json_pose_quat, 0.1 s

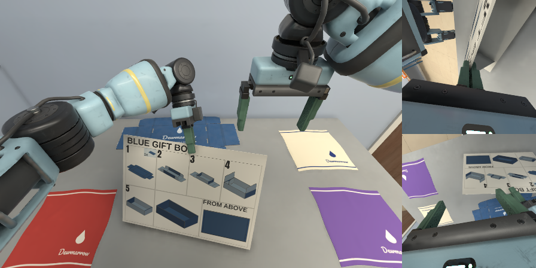R 409 -139 420, 0 0 -100, 0 100 0, 110. L 492 26 262, -53 -17 -83, 85 -18 -50, 3. Base. Head 0 42. Camera 127 0 646, 74 0 -67, 0 -100 0
{"right": {"position": [0.409, -0.139, 0.420], "rotation": [0.001, 0.000, 1.000, 0.001], "gripper": 0.110}, "left": {"position": [0.492, 0.026, 0.262], "rotation": [0.116, -0.719, -0.631, 0.267], "gripper": 0.003}, "base": [0.000, 0.000, 0.000], "head": [0.000, 0.733]}

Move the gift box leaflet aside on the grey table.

{"left": {"position": [0.492, 0.027, 0.269], "rotation": [0.117, -0.718, -0.631, 0.269], "gripper": 0.001}, "head": [0.000, 0.730]}
